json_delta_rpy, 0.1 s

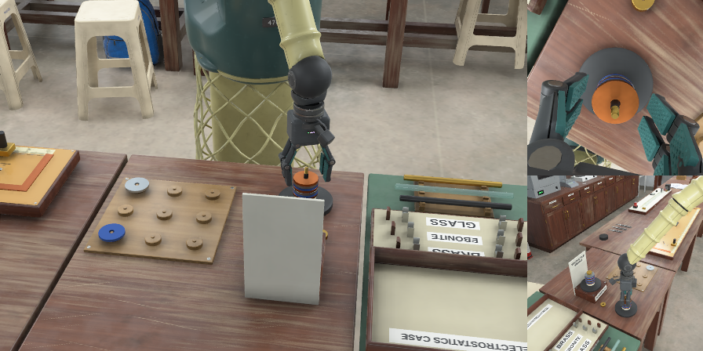R 755 -41 85, 0 0 -100, 0 -100 0, 72. Base. Camera 1991 -374 935, -82 16 -56, 19 98 0

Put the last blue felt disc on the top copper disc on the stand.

{"arm": {"position": {"x": 0.1, "y": 0.0, "z": 3.9}}}
